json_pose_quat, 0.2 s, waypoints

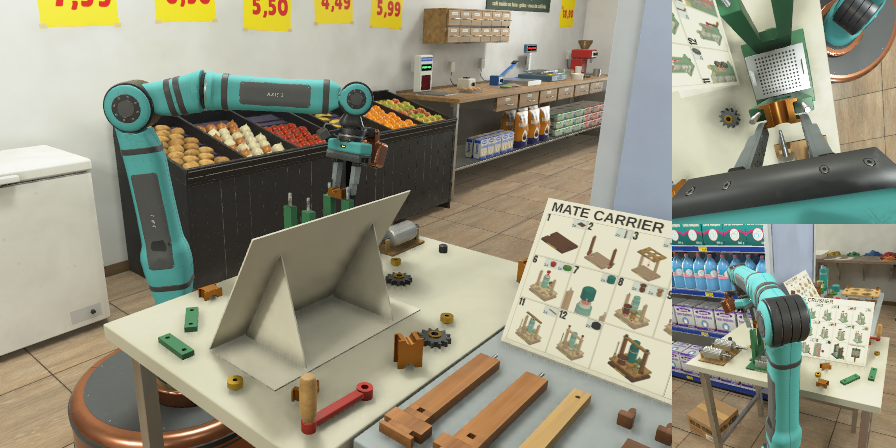R 457 186 1023, -5 -17 -98, -97 25 0, 45. Base. Camera 1125 -1079 1401, -46 83 -31, 88 48 0
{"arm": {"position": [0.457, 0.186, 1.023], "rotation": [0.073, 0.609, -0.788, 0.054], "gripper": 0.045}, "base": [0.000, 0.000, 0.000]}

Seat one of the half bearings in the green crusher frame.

{"arm": {"position": [0.457, 0.187, 0.993], "rotation": [0.072, 0.609, -0.788, 0.054], "gripper": 0.036}}
